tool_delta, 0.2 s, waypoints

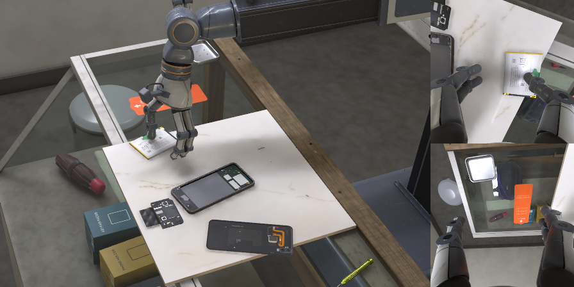R -64 788 1400, 0 100 0, 39 0 -92, 126, tips 0 -75 146, 12 74 147, -12 74 147. L -65 939 1117, -12 96 -25, -66 11 75, 71, tips 0 46 143, 12 -42 145, -12 -42 144. Camera 971, 2 64 77, 100 -4 0

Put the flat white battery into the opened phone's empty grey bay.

R500500500 L485480504502499501497t500498500i500500500m500501499
